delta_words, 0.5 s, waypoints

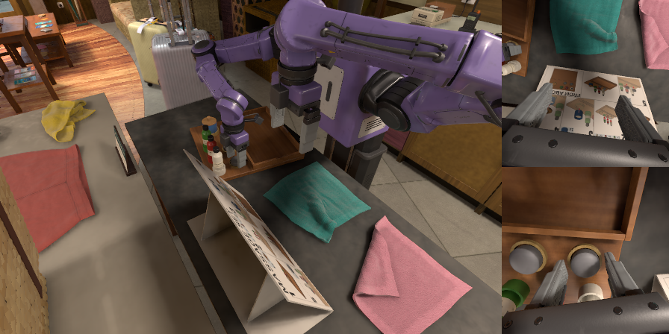R -66 630 724, 0 100 0, 59 0 -81, 56. L 77 350 481, 0 100 0, 49 0 -87, 94. Base. Camera 673, -2 68 73, 100 2 0

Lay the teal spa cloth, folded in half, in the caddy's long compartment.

R up 135 L right 0 B500500500
